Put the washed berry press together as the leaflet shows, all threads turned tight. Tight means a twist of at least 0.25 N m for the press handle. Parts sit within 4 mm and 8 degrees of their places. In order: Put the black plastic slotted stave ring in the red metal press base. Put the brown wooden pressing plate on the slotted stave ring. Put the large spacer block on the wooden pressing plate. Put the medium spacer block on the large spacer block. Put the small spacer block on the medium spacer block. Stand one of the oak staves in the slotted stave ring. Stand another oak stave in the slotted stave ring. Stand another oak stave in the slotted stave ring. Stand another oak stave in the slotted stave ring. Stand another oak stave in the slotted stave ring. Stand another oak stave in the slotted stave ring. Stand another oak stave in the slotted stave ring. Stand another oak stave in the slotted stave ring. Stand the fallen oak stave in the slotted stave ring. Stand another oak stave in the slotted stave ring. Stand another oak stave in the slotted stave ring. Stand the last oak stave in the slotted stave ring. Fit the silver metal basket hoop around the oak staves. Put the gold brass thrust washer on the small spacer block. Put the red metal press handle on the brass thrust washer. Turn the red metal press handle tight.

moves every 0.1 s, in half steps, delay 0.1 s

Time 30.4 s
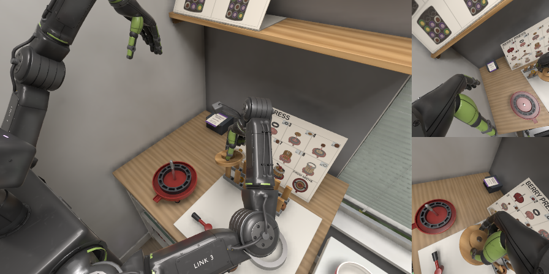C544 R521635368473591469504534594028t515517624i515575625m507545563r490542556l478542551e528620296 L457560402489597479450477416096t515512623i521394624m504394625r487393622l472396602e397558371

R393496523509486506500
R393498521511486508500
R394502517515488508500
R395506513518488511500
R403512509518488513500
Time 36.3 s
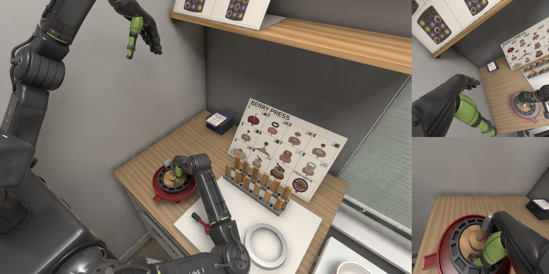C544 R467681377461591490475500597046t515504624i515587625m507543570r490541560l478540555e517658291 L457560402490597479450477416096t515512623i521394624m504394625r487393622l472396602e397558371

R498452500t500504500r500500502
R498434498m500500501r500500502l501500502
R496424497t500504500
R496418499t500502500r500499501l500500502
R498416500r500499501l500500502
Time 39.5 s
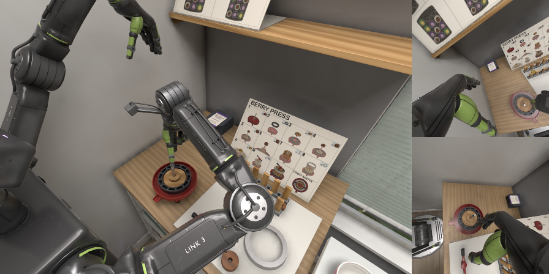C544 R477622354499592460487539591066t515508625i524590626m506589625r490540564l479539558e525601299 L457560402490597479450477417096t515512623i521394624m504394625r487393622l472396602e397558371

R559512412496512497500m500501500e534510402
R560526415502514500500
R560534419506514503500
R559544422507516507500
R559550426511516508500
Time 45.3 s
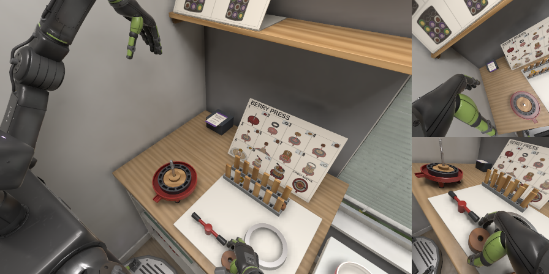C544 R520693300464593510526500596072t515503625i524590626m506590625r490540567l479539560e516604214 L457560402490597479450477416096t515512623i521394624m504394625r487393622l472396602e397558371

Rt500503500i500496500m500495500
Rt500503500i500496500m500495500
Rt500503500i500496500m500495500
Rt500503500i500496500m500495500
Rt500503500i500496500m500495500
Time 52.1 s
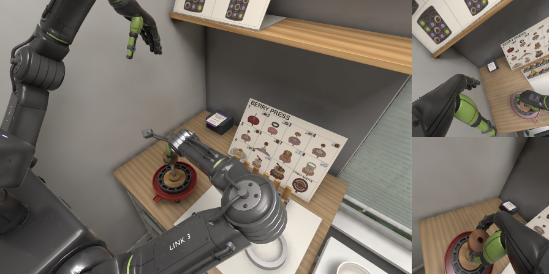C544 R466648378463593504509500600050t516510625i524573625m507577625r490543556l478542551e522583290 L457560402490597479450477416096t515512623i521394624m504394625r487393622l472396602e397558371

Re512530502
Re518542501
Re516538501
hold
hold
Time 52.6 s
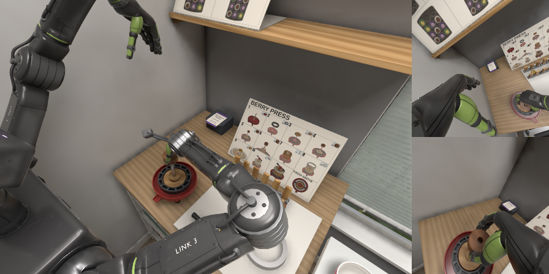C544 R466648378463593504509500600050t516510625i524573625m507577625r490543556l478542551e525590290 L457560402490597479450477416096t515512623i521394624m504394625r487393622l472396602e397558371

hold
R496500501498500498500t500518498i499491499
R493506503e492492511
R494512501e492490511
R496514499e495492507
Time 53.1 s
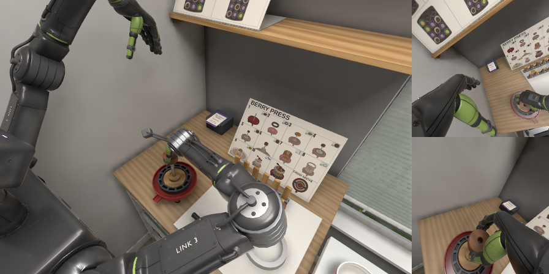C544 R466648378464593503509500600050t516510625i524573625m507577625r490543556l478542551e525589291 L457560402490597479450477416096t515512623i521394624m504394625r487393622l472396602e397558371

R498514498
R498518498
R498526498
R498532498
R498526498
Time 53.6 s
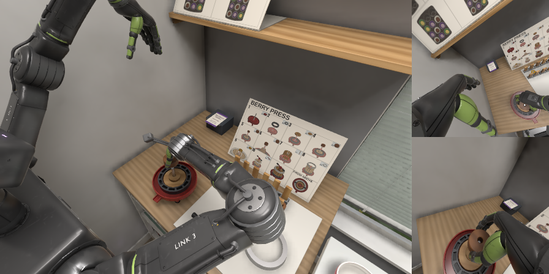C544 R466654379464593503509500600050t515510625i524573625m507577625r490543556l478542551e524590292 L457560402490597479450477416096t515512623i521394624m504394625r487393622l472396602e397558371

R498514498
hold
hold
hold
R498502498 L496502497e507506497
R498514498e498512502 L496516499e507520497
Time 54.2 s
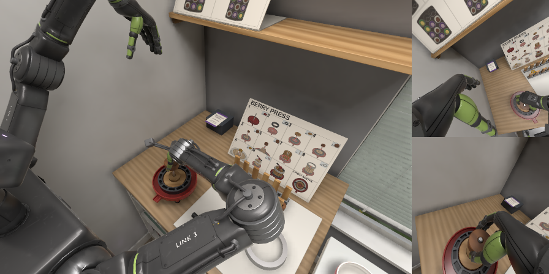C544 R466658378464593503509500600050t515510625i524573625m507577625r490543556l478542551e525591293 L457560402490597479450477416096t515512623i521394624m504394625r487393622l472396602e397558371

R498532500e498530502 L496534497e504536499
R498544500e499544504 L496546497e497546506
R498552498e501550504 L496552497e490548515
R498546498e499544504 L496548499e494546509
R498542500e500544502 L496542499e502544500
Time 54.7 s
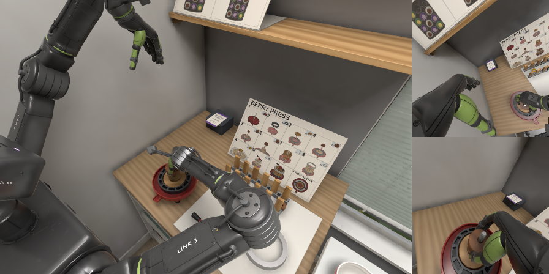C544 R466668378464593503509500600050t516510625i524573626m507577625r490543556l478542551e525600293 L457570402490597479450477416096t515512623i521394624m504394625r487393622l472396602e396567373

R498536500e500542500 L498536498e509542493
R498526498e498536498 L499526496e519538483
Re498518498 Le515520484
hold
hold
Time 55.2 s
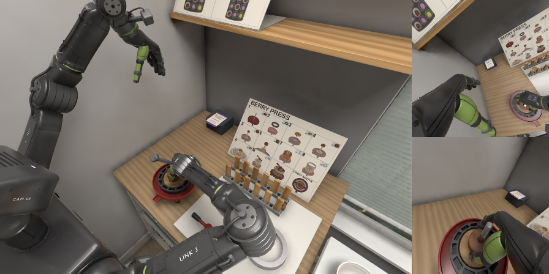C544 R466675378464593503509500600050t516510624i524573625m507577625r490543556l478542551e524609293 L457579402490597479450477417096t515512623i521394624m504394625r487393622l472396602e398576371

hold
hold
R498502498
R498498498t500514499i499494499m500493499
Rt500505500i500498500m500498500
Rt500499500i500501500m500501500
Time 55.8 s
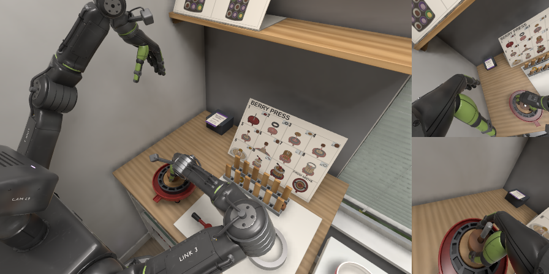C544 R466675378464593503509500600050t516510624i524573626m507577625r490543556l478542551e524608293 L457578402490597479450477416096t515512623i521394624m504394625r487393622l472396602e397576371

Rt500497500i500503500m500503500
Rt500495500i500505500m500505500
Rt500490500i500517500m500512500r500498504l500498504
Rt499495500i499514500m500509500r500499503l500499503
R498498500t499500500i499508499r500498506l501498505
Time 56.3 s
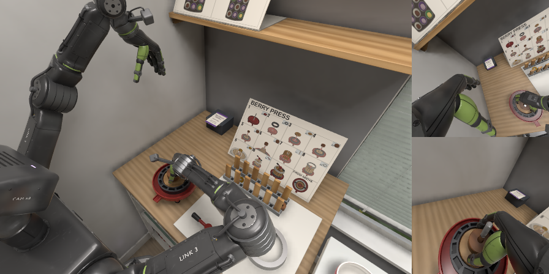C544 R466675378464593503509500600070t516501625i525586626m507587625r490542558l478541553e524608293 L457578402490597479450477416096t515512623i521394624m504394625r487393622l472396602e397576371

R498496500t499503500r500499504l500500503
R498484500r500500504l500500503
R498468500r500500502l500500502
R498454498t500501500r500500502
R498450498r500500502l500500501
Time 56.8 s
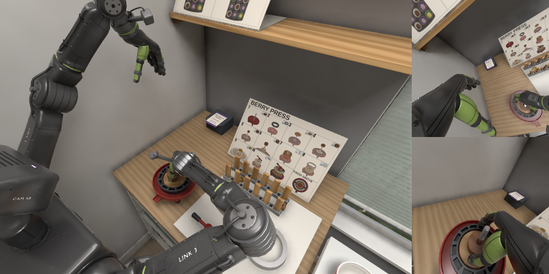C544 R466671378464593503509500600071t515504625i524590625m507589625r490541564l478540558e524607292 L457578402490597479450477416096t515512623i521394624m504394625r487393622l472396602e397576371

R498466500r500500502l500500501
Rr500499501
hold
Rl501499501
hold
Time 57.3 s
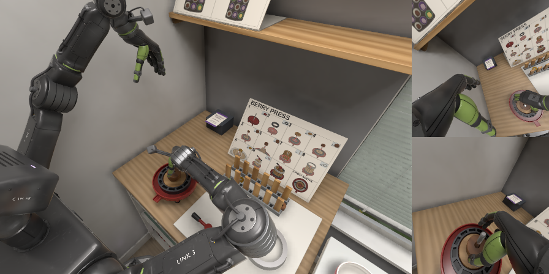C544 R466666378464593503509500600070t515504625i524590625m507589625r490540566l478540559e523604290 L457578402490597479450477416096t515512623i521394624m504394625r487393622l472396602e397576371

hold
R496494497 L496494497
R498482498e502490500 L496484497e502486500
R498466498e502474500 L496468497e499470504
R498452500e500460500 L498452500e507458495
R498444500e498454500 L498444500e521454481
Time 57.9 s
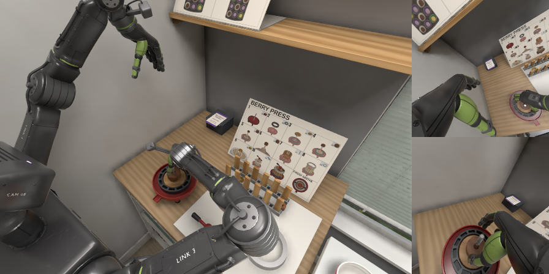C544 R466661378464593503509500600070t515504625i524590625m507589625r490540566l479539559e524601290 L457574402490597479450477416096t515512623i521394624m504394625r487393622l472396602e398573371

R498448500e498454500 L498448498e517456484
R498454498e500458500 L498454498e507458495
R496458497e500460502 L496458497e499460504
R498458500e500460502 L496460497e497460506
R498460500e500462502 L496462499e497462504
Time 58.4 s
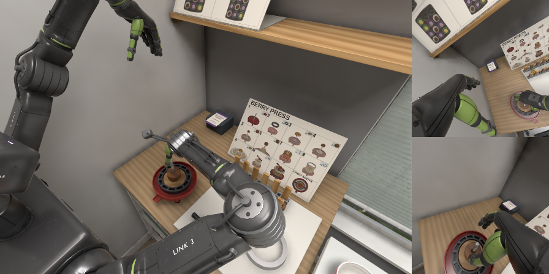C544 R466648378464593503509500600070t515504625i524590625m507589625r490540566l479539559e523588290 L457561402489597479450477417096t515512623i521394624m504394625r487393622l472396602e400561368

R496468499e501466504 L496466499e490464515
R496482497e501478504 L496480497e485476520
Le492492511
hold
hold
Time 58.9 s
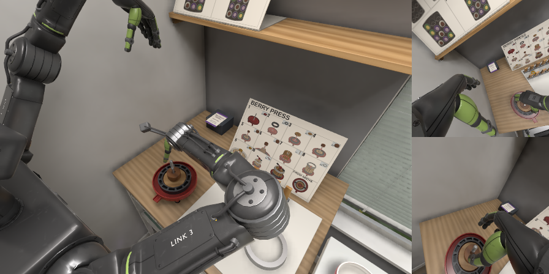C544 R466643378464593503509500600070t515504625i524590625m507589625r490540566l479539559e524581290 L457556403490597479450477416096t515512623i521394624m504394625r487393622l472396602e397553371

hold
hold
R500498498500500498500
R504500499
R509502495501500496500
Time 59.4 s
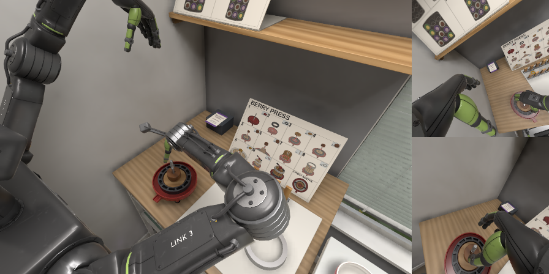C544 R466643378464593503509500600070t515504625i524590625m507589625r490540566l479539559e524581290 L457555402490597479450477416096t515512623i521394624m504394625r487393622l472396602e397553371

R517504493499502494500e497490493
R526506490500502490500e495482491
R534506489500502488500e496480487
R543506485498502486500e495478483
R552510482499502484500e493476479
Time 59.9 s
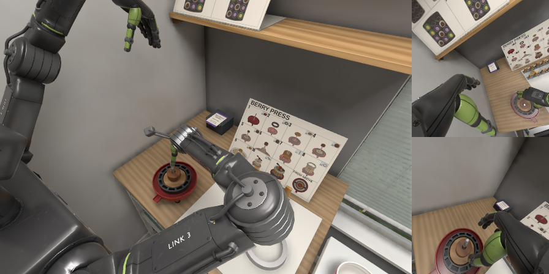C544 R473644377471596503510500599070t515504625i524590625m507589625r490540566l479539559e523578287 L457555402490597479450477416096t515512623i521394624m504394625r487393622l472396602e397553371

R558508477499504482500e494474475
R567506472497504479500e493472470
R574506465497506479500e489470466
R579504460498506477500e488468462
R584500455498506477500e487468457
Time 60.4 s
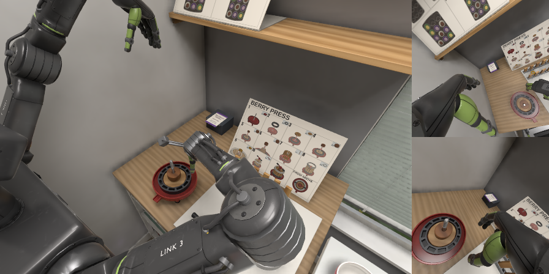C544 R493648369489599502515499599070t515504625i524590625m507589625r490540566l479539559e521570279 L457555402489597479450477417096t515512623i521394624m504394625r487393622l472396602e397553371

R590498448496508477500e485468455
R593498440495510479500e484470451 L496500499
R594494434495510479500e482472448
R591492426495510481500e481476444
R586492419495512483500e479478442
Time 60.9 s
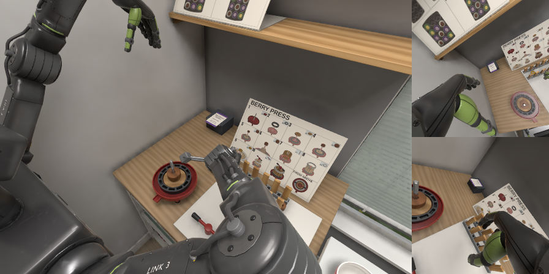C544 R520647353509600499522499597070t515504625i524590625m507589625r490540566l479539559e517562265 L457555402490597479450477416096t515512623i521394624m504394625r487393622l472396602e397553371

R583494412495512483500e479482440
R578494407494512485500e477486440
R568496404496512489500e476490437
R558500402495512491500e476494437
R551506401497512493500e478500438
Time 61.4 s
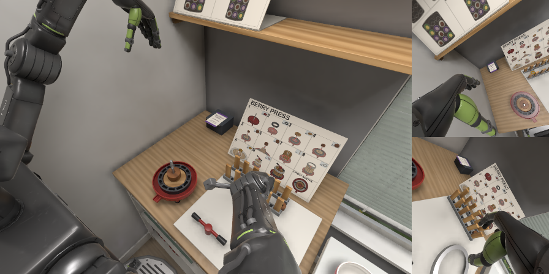C544 R540646331520598495532499595070t515504625i524590625m507589625r490540566l479539559e512558247 L457555402489597479450477416096t515512623i521394624m504394625r487393622l472396602e397553371

R540510403497512495500e478506438
R530516406498510498500e478512438
R519522408500510500500e479516440
R510526414500508500500e481520442
R500530423502506502500e483526445
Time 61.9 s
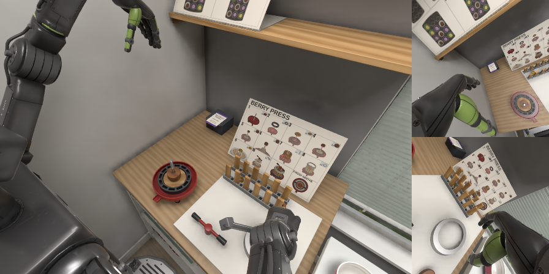C544 R551651302521597492542498591070t515504625i524590625m507589625r490540566l479539559e505561229 L457555402489597479450477416096t515512623i521394624m504394625r487393622l472396602e397553371

R495534430503508505500e482530446
R492536440503508507500e486534451
R488538447503506509500e489540454
R485540457503506509500e491542456
R481540465505508509500e494544463
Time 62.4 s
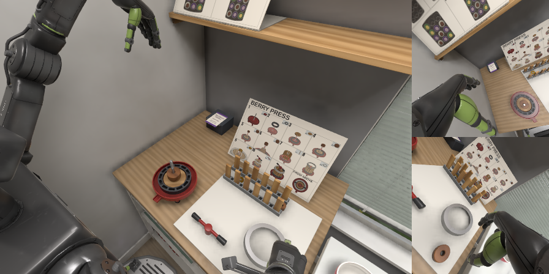C544 R550660287516599494547497588070t515504625i524590625m507589625r490540566l479539559e501570214 L457556402489597479450477417096t515512623i521394624m504394625r487393622l472396602e398553371

R480540474505506509500e496546465
R481536483503506509500e499546469
R482534489503504509500e502544476
R483532493503502509500e503540482
R483530495503502507500e502536486
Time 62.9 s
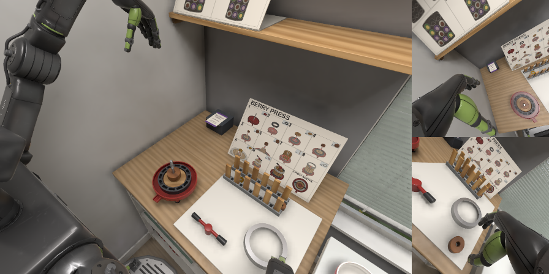C544 R545672280507600498552498585070t515504625i524590625m507589625r490540566l479539559e500582205 L457555402490597479450477416096t515512623i521394624m504394625r487393622l472396602e397553371

R484526499501502506500e504532488
R484520501501500506500e503528492
R485516504501500504500e503522494
R488512502501500504500e503518496
R489508502e503514496
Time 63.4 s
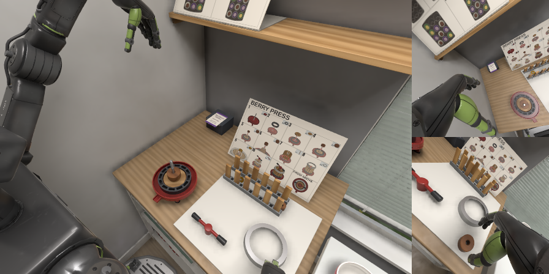C544 R541679280501600500553500585070t515504625i524590625m507589625r490540566l479539559e500590202 L457556402489597479450477417096t515512623i521394624m504394625r487393622l472396602e398553371

R493506503e503510496
hold
hold
R496498499
hold
hold
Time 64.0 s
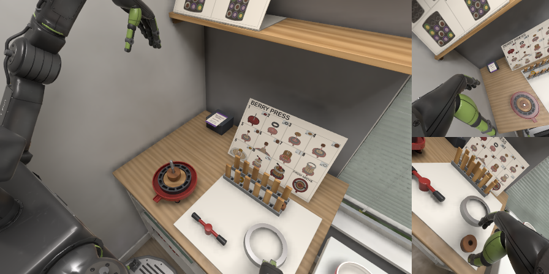C544 R540680281500600500553500585070t515504625i524590625m507589625r490540566l479539559e501592202 L457556402490597479450477416096t515512623i521394624m504394625r487393622l472396602e397553372

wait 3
R498496502
hold
hold
R494520497t500501500i500497500m500498500
R494540497502500502500t500502500
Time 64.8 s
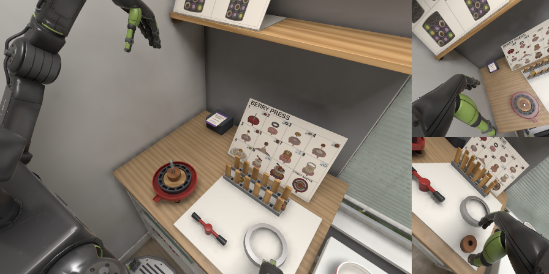C544 R540680281500600500553500585070t515504625i524590625m507589625r490540566l479539559e501592202 L457555402490597479450477416096t515512623i521394624m504394625r487393622l472396602e397553371

R496546497t500508500i500495500m499496499r500500498l500500499
R496542499t500502500i500498500m500498500r499500500l501500500
R496536499i500501500m500500501r500500501l500500501
R496526499m500501501l500500501
R496514499m500501500
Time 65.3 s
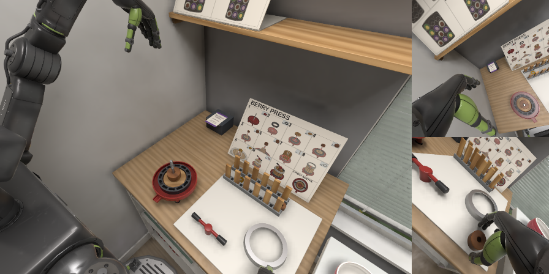C544 R540692281499600500553500585063t515508625i524586625m507586625r490540566l479539559e505598204 L457556402489597479450477416096t515512623i521394624m504394625r487393622l472396602e397553371

hold
hold
Rt500504500i500494500m500495500
hold
Rt500504500i500494500m500495500
Rt500504500i500495500m500495500
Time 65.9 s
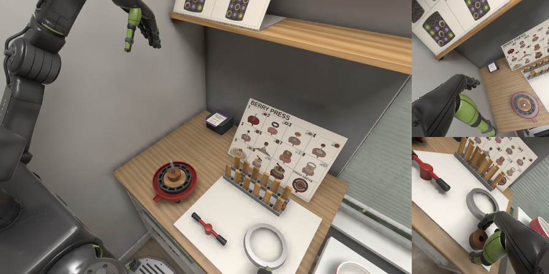C544 R540694281499600500553500585058t515510625i524582625m506583625r490540566l479539560e505600204 L457555402490597479450477416096t515512623i521394624m504394625r487393622l472396602e397553372

Rt500504500i500495500m500495500
Rt500504500i500495500m500495500
Rt500504500i500496500m500495500
Rt500504500i500496500m500495500
Rt500504500i500496500m500495500
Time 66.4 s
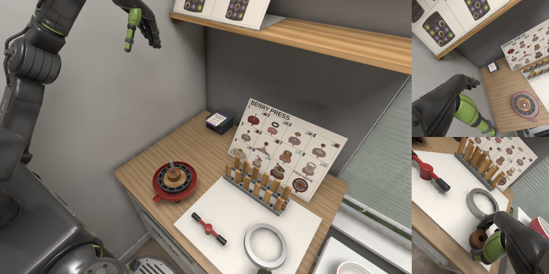C544 R540694281499600500553500585045t515515625i524575625m506576625r490540566l479539560e505599204 L457555402490597479450477416096t515512623i521394624m504394625r487393622l472396602e397553371

Rt500500499i500496501m500499500
Rt500501499i500501500m500499499
Rt500509499i500498500m500496499r500500499l500500499
Rt501516498i499495498m500493498r500500497l500500497
Rt501519497i499492498m500491497l501500497
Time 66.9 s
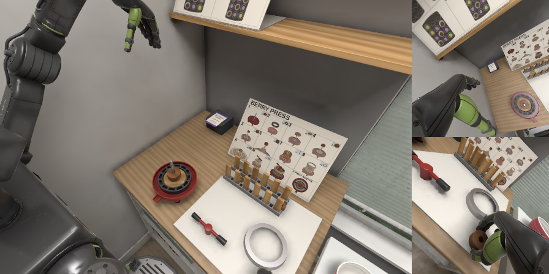C544 R540694281499600500553500585042t515516624i524573626m506574625r490540566l479539560e505599204 L457555402489597479450477416096t515512623i521394624m504394625r487393622l472396602e397553371

Rt501517497m500490497r500500497
Rt501518497i499492499r500500497l501501497
Rr500500497
Rr500500497l500500498
Ri499492498m499490497r500500497l500500498
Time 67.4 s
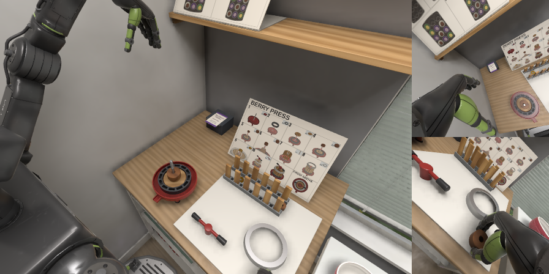C544 R540694281499600500553500585040t515518624i524572625m507573625r490540562l479540555e505599204 L457555402489597479450477416096t515512623i521394624m504394625r487393622l472396602e397553371

R496492499
R498464500r500501498l500501498
R499436504500502500500
R500432522506512499500
R503440543512524498500r499501499l500501499
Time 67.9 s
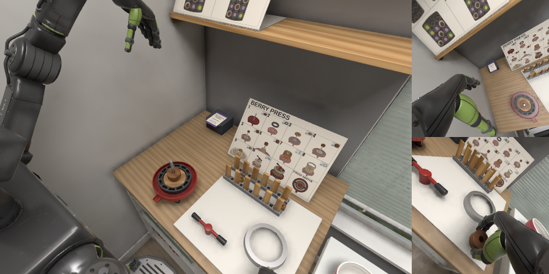C544 R540687281499600501553500585039t515518624i524571625m506573625r491540558l479541552e503595203 L457555402489597479450477416096t515512623i521394624m504394625r487393622l472396602e397553372

R504438561514528498500
R500434575512526498500
R493432582511522496500i499495499r500501499
R487432583509518495500
R477432581509514497500
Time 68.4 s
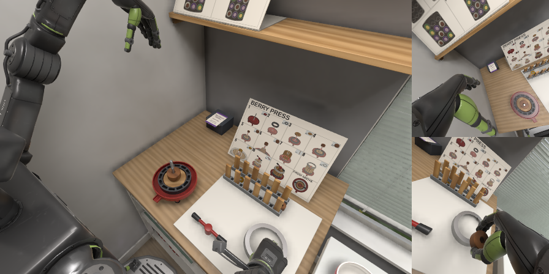C544 R541672296502599511569491572038t515518624i523570625m506573625r490541557l478542551e506602204 L457555402490597479450477416096t515512623i521394624m504394625r487393622l472396602e397553371

R471436580507510497500
R465438579504506499500
R459440580504502499500t499517496r500501500
R453444579
R449446579502498498500
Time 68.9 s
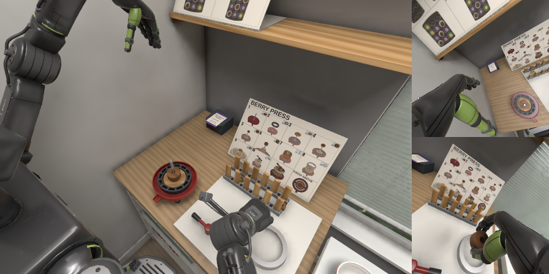C544 R533654320505598517576485563038t515518624i523570625m505573625r490542556l478542551e521610220 L457555402490597479450477416096t515512623i521394624m504394625r487393622l472396602e397553371

R443448576500494500500
R439452575500492500500e541500612
R433456574500490500500
R430458572498488500500
R424464569496486499500
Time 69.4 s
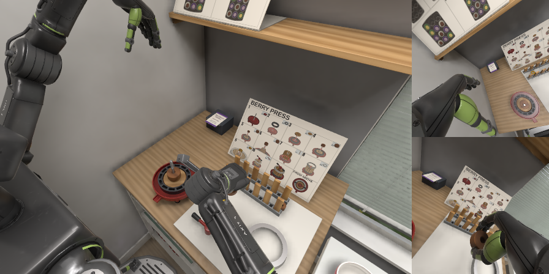C544 R519641341505598518572485567038t514518624i523570625m505574625r490543556l478542551e533613249 L457556402489597479450477417096t515512623i521394624m504394625r487393622l472396602e398553371

R422468568496484499500
R418472566496482501500
R415478563496480501500
R413484561496478501500e478478596
R409492558494474501500e473482591
